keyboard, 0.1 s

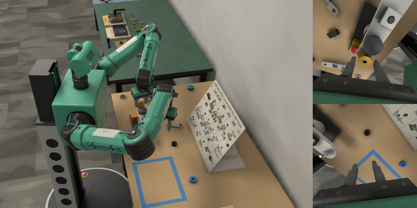R 32 1142 1344, 0 100 1, 92 0 -39, 38. L -95 1176 1589, -12 97 23, -89 0 -45, 47. Base. Camera 1325, 0 60 80, 100 1 0

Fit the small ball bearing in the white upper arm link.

L> r18 s1 k3 l1
